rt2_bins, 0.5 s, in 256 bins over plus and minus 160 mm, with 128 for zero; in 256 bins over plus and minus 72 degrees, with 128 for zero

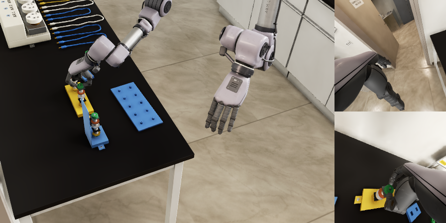R 407 -361 127, 0 2 -100, 47 -88 -2, 10, tips 14 28 108, 22 62 109, 5 45 63, -12 42 56, -28 40 51. L 494 296 420, 0 0 -100, -100 0 0, 96, tips 15 12 123, 26 -105 124, 5 -106 125, -16 -106 122, -40 -102 103. Base. Camera 1338 602 1285, -62 -36 -70, -55 84 5

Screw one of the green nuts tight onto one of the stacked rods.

0 126 131 128 128 128 22 255 129 126 129 129 129 128 128 128 128 128 128 128 128 128 128 128 128 128 128 128 128 0 128 128 128 128 128 128 128 128 128 128 128 128 128 128 128 128 128 128
